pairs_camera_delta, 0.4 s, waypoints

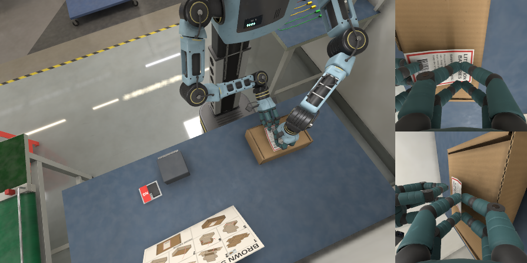R 337 -22 965, 33 94 13, -12 -9 99, 0, tips 19 -6 130, 19 6 130, -19 6 130, -19 -6 130. L 364 42 929, 7 40 92, 35 85 -39, 0, tips 19 6 131, 19 -7 130, -19 -5 131, -19 8 131. Base. Camera 1811, -7 -39 -92

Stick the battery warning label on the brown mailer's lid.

R: position x=+0 y=+0 z=+0 rotation rx=-0.8 ry=+0.3 rz=+0.0 grip=+1 thumb thumb_x=+0 thumb_y=+5 thumb_z=-2 index index_x=+0 index_y=-7 index_z=-3 middle middle_x=+0 middle_y=-7 middle_z=-3 ring ring_x=+0 ring_y=+8 ring_z=-4 | L: position x=+2 y=+7 z=+17 thumb thumb_x=+0 thumb_y=-2 thumb_z=-1 index index_x=+0 index_y=+4 index_z=-1 middle middle_x=+0 middle_y=+4 middle_z=-2 ring ring_x=+0 ring_y=-3 ring_z=-2 | base forward=+0 left=+0 turn_left=+0.0
